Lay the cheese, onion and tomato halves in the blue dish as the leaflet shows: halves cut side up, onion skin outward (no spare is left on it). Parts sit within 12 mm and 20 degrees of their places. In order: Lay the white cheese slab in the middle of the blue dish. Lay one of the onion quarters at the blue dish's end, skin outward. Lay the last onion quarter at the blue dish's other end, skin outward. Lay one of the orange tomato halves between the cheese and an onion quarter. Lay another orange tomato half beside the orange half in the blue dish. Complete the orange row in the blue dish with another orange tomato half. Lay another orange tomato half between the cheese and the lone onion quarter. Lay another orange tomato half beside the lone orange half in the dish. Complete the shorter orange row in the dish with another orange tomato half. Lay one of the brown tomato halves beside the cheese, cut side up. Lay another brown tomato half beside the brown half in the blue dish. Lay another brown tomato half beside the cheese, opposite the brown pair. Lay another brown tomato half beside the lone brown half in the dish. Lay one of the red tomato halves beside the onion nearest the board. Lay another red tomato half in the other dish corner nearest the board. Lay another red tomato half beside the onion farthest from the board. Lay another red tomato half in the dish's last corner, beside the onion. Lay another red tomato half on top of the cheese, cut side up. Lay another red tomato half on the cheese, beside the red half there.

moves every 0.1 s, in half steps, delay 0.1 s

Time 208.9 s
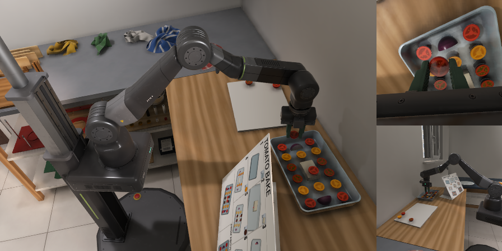C545 R574715431500600500599500483031e489617444

R530516415
R525524426498498498500
R517534449498498498500
R509542473
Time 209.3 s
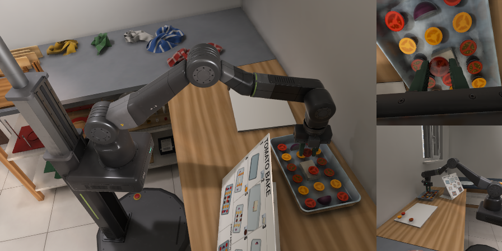C545 R580719414500600500599500486031e495626434

R503538490
R498528498500500500509
R496514500
hold
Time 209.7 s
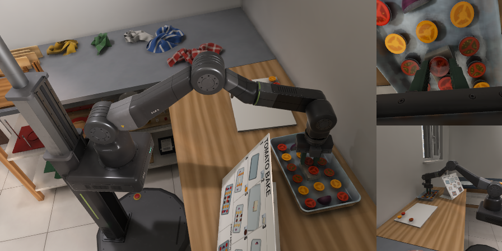C545 R581727411500600500599501486031e498632432

hold
hold
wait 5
R498498502
R498498504
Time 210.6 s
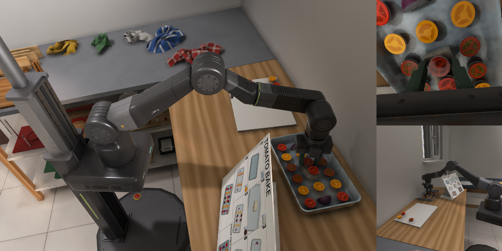C545 R581727411500600500599500486040e498632432

hold
hold
hold
R498474500
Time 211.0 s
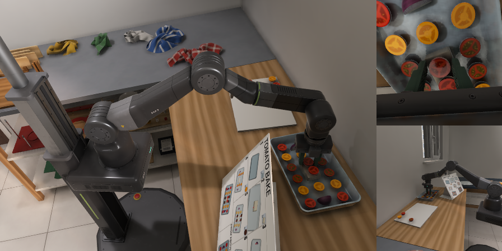C545 R581727412500600500599500486040e498632432

R498446498500500500540
R495424489500504500540
R490416477500508500540
R486416460500514500540
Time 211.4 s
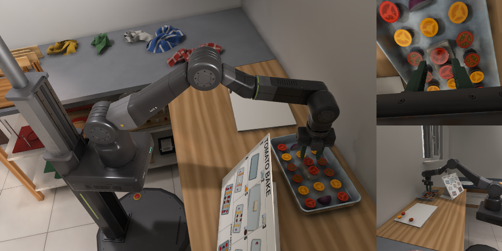C545 R581715410500600500599500484040e496628432

R481420446500518500540
R480430438500520500540
R480438436500520500530
R480448442500518500500
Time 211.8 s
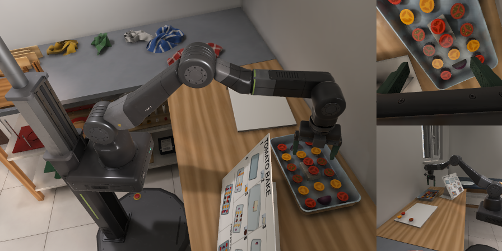C545 R577699398500600500596500471110e491620427

R481456450500514500500
R486462458500510500500
R489470467500506500500
R492484483
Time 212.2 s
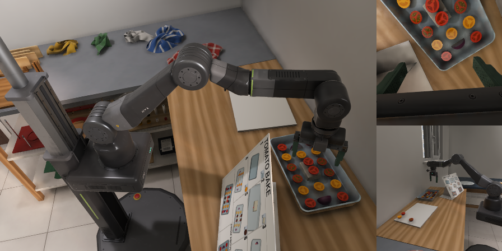C545 R574690387500600500592500462110e488617421

R494494495
hold
hold
hold
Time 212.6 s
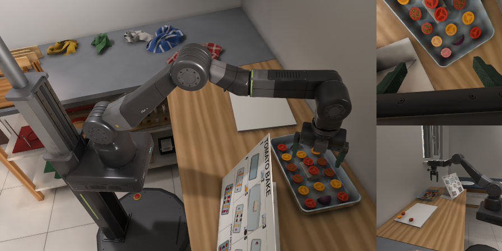C545 R573688386500600500592500461110e488617420

hold
hold
hold
hold
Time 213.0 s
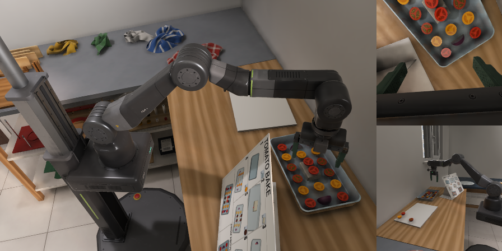C545 R573689386500600500592500461110e488617420

hold
hold
hold
hold
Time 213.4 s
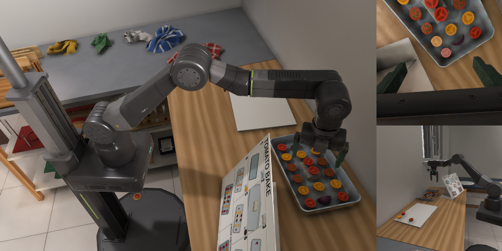C545 R573689386500600500592500461110e488617420

done
